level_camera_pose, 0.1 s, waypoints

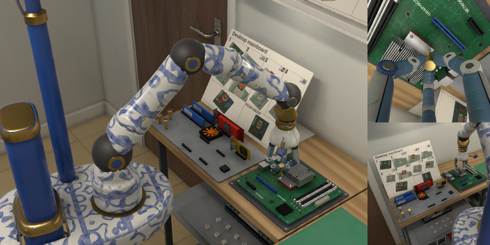R 260 1129 1369, 0 100 0, -71 0 70, 15, tips 0 -14 146, 14 8 146, -13 7 146. Base. Camera 1212, -2 57 82, 100 4 0
R565782592500600500429500570015t500500500i500500500m500500500 B500500500

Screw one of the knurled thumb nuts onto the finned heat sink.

R565783592500600500430500571001t500508496i490494494m510494494
